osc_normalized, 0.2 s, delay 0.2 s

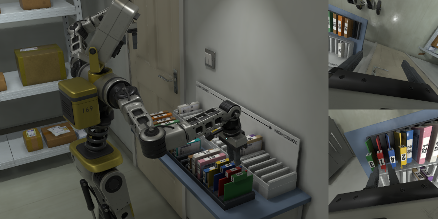R 289 -556 168, 15 -2 -99, 12 99 0, 25. L 379 360 397, 0 0 -100, 0 100 0, 110. Base. Camera -590 -1447 941, 50 76 -41, 83 -56 -3

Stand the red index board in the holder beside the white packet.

[0.002, -0.001, -0.003, 0.000, 0.000, 0.000, 0.55, 0.000, 0.000, 0.000, 0.000, 0.000, 0.000, -1.00, 0.000, 0.000, 0.000]
